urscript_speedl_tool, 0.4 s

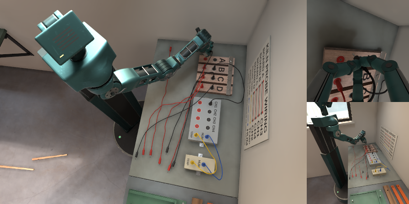R 180 1148 734, 48 87 13, 80 -37 -47, 0, tips 0 -2 149, 10 6 151, -10 6 151. Base. Camera 1247, -13 93 34, 99 14 0

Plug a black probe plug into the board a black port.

speedl(in_tool([-0.028, 0.067, 0.053, -0.52, -0.16, -0.93]), a=5)
rq_move(217)
set_thumb([0.000, 0.000, 0.000])
set_index([0.000, 0.000, 0.000])
set_middle([0.000, 0.000, 0.000])
set_base([0.000, 0.000, 0.000])
